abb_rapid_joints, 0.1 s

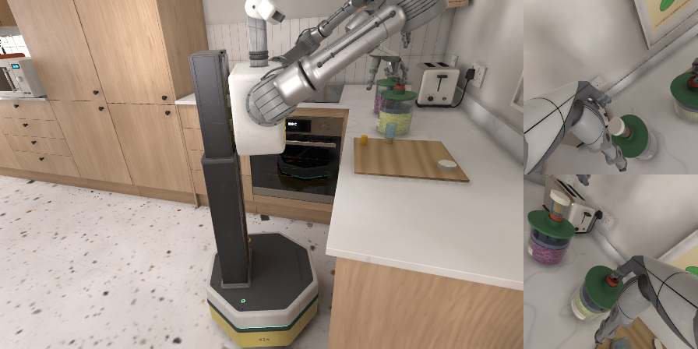R joints 119 37 -79 102 -99 84 -89, 516 81 1092, 8 1 -100, 100 4 8, 104, tips 9 -8 134, 25 111 135, 6 113 132, -11 43 71. L joints 83 78 -41 106 93 -88 31, 620 319 1206, 0 0 -100, -94 34 0, 104, tips 9 10 133, 25 -112 135, 6 -113 135, -11 -113 131. Torso joints 615. Base. Camera 52 -993 1311, -2 88 -47, 100 -1 -6
T_ROB_R: MoveAbsJ [119.0,36.8,-79.4,102.3,-99.3,83.9,-89.4], vmax, fine, tool0;
T_ROB_R: g_MoveTo 103.7;
T_ROB_R: Set_thumb [9.0,-8.3,133.6];
T_ROB_R: Set_index [25.2,111.0,135.3];
T_ROB_R: Set_middle [6.2,113.1,132.2];
T_ROB_R: Set_ring [-10.6,43.2,71.0];
T_ROB_L: MoveAbsJ [83.4,78.1,-40.7,106.0,93.3,-87.5,30.7], vmax, fine, tool0;
T_ROB_L: g_MoveTo 103.7;
T_ROB_L: Set_thumb [8.8,10.0,133.1];
T_ROB_L: Set_index [24.9,-112.5,134.8];
T_ROB_L: Set_middle [6.5,-112.6,135.3];
T_ROB_L: Set_ring [-11.3,-113.3,131.3];
Set_torso [614.8];
Set_base [0.0,0.0,0.0];

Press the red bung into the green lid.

T_ROB_R: MoveAbsJ [116.7,36.4,-79.7,100.4,-97.0,83.0,-91.9], vmax, fine, tool0;
T_ROB_R: g_MoveTo 100.3;
T_ROB_R: Set_thumb [8.8,-8.5,134.2];
T_ROB_R: Set_index [26.2,110.0,134.3];
T_ROB_R: Set_middle [7.2,108.1,137.2];
T_ROB_R: Set_ring [-10.6,43.6,70.5];
T_ROB_L: MoveAbsJ [83.6,77.7,-40.9,105.2,93.2,-87.7,30.3], vmax, fine, tool0;
Set_torso [613.1];
Set_base [0.2,0.0,0.0];
